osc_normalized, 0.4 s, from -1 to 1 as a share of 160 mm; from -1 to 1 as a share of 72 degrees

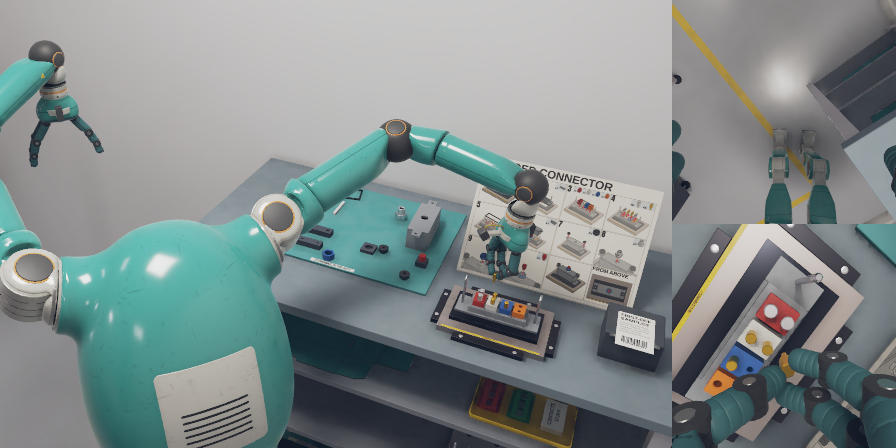R -116 -694 132, 12 3 -99, 97 -20 11, 0, tips 0 -7 145, 12 11 146, -12 1 144. L 552 98 274, 0 0 -100, 0 -100 0, 126, tips 0 75 145, 12 -74 147, -12 -74 147. Base. Camera -999 208 1031, 73 -40 -55, -46 -89 4

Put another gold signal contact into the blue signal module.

[-0.184, -0.095, -0.144, -0.002, -0.008, 0.008, 1.00, 0.000, 0.000, 0.000, 0.000, 0.000, 0.000, 0.000, 0.000, 0.000, 0.000, 0.000, 0.000, 0.000, 0.000, 0.000, -1.00, 0.000, 0.000, 0.000, 0.000, 0.000, 0.000, 0.000, 0.000, 0.000, 0.000, 0.000, 0.000]
